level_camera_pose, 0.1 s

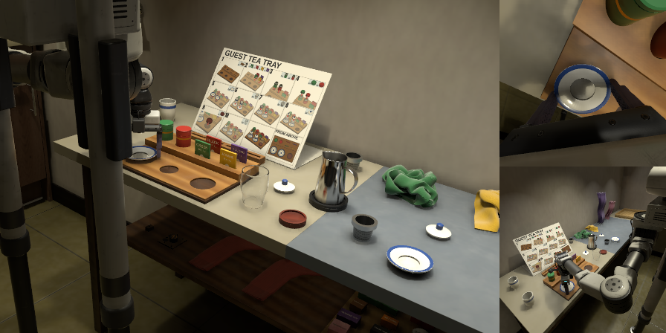R -273 581 1301, 0 100 -1, 99 0 15, 94. Base. Camera 611, 3 42 91, 100 -7 0
R432645575500600499599500515094 B500500500

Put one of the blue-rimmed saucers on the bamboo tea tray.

R432645575500600500599500516110
